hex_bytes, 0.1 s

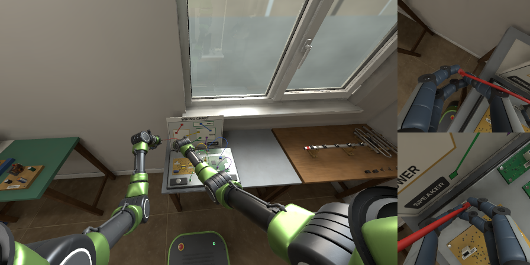R -111 849 575, 19 94 29, 88 -3 -48, 0, tips 0 -6 143, 12 15 147, -12 -4 141. L -318 773 562, -28 91 31, 86 9 50, 0, tips 0 7 142, 12 -14 148, -12 4 141. Base. Camera 1668, 0 74 67, 100 0 0

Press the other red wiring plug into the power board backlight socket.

800800800800800800FFF800800800800800800800800800800800800800800800FFF800800800800800800800800800800800800
